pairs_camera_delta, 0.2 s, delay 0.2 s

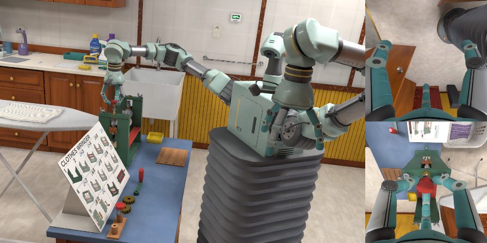R -315 -91 1608, -7 93 36, -81 -27 53, 32, tips 0 -25 146, 20 11 146, -21 12 146. L 244 45 836, -8 93 35, -37 -35 86, 142, tips 0 82 147, 71 -41 147, -71 -41 147. Base. Camera 840, 9 -93 -35

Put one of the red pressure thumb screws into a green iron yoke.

R: position x=-1 y=+14 z=+6 rotation rx=-0.1 ry=+0.3 rz=-0.7 grip=-15 thumb thumb_x=+0 thumb_y=+8 thumb_z=-3 index index_x=-9 index_y=-6 index_z=-4 middle middle_x=+10 middle_y=-6 middle_z=-4 | L: position x=+0 y=+0 z=+0 | base forward=+0 left=+0 turn_left=+0.0
